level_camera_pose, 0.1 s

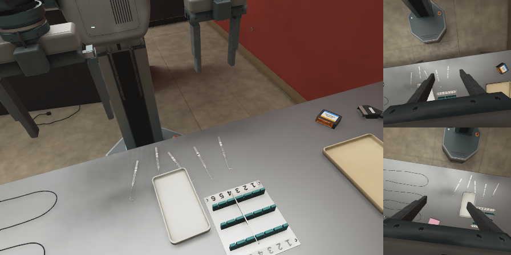R -245 291 351, 0 100 0, 95 0 31, 128. L 41 307 569, -1 100 1, 95 0 31, 80. Camera 548, -4 68 73, 100 6 0
R439573338500600500595500531128 L510577392499600501595500531080

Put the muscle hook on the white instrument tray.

R436573337 L512584377500600500595500531068
